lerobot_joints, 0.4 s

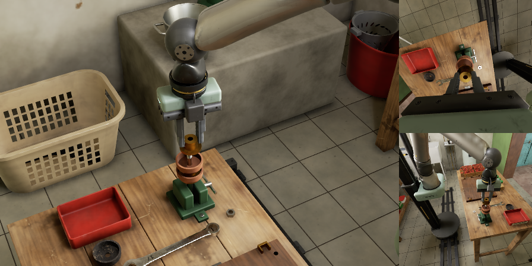R joints 62 31 23 93 -13 59 -114, 421 -384 192, 0 1 -100, -98 18 0, 27. Torso joints 511. Camera 794 378 973, -34 -66 -67, -89 46 0
{"j1.pos": 62.1, "j2.pos": 30.8, "j3.pos": 23.2, "j4.pos": 93.1, "j5.pos": -13.4, "j6.pos": 59.2, "j7.pos": -114.3, "grip.pos": 24, "t1.pos": 511.4}

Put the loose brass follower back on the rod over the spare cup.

{"j1.pos": 62.2, "j2.pos": 31.3, "j3.pos": 23.2, "j4.pos": 92.9, "j5.pos": -14.2, "j6.pos": 58.5, "j7.pos": -115.5, "grip.pos": 19, "t1.pos": 511.4}
